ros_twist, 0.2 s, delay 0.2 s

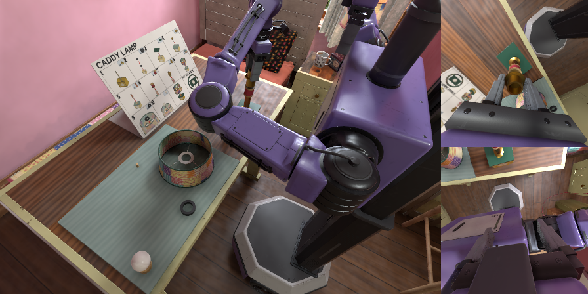R 147 -145 1166, 0 0 -100, 0 -100 0, 94. L 374 -117 1007, 0 0 -100, -67 74 0, 40. Base. Camera 175 546 1436, 26 -58 -77, -89 -46 5

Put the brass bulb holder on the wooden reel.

right_twist: {linear: {x: 0.000, y: 0.000, z: 0.000}, angular: {x: 0.00, y: 0.00, z: 0.00}}
right_gripper: {position: 0.094}
left_twist: {linear: {x: 0.000, y: 0.000, z: 0.003}, angular: {x: 0.00, y: 0.00, z: 0.83}}
left_gripper: {position: 0.040}
cmd_vel: {linear: {x: 0.000, y: 0.000}, angular: {z: 0.00}}
